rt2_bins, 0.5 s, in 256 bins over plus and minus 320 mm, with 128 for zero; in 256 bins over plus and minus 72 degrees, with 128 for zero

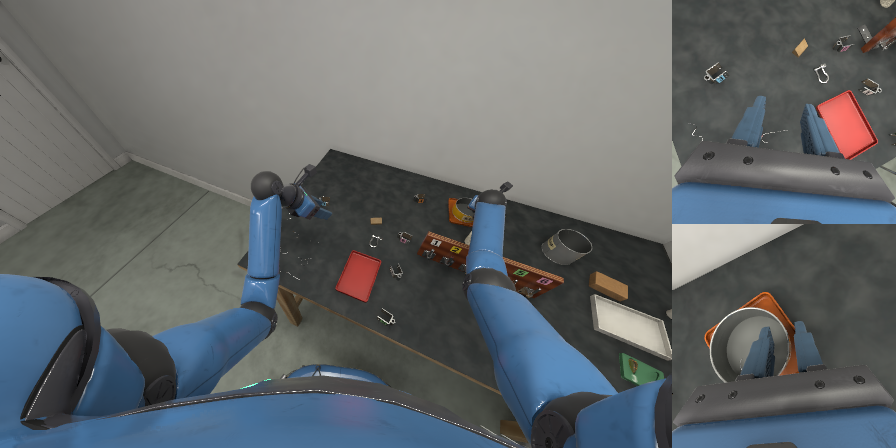R 757 -481 47, 52 -36 -77, -56 -83 0, 28. L 583 110 179, 41 -50 -77, -77 -63 0, 46. Base. Camera 105 8 745, 60 7 -80, 12 -99 0

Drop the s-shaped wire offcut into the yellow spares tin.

0 110 135 159 128 128 128 116 128 128 128 128 128 128 130 128 128 128
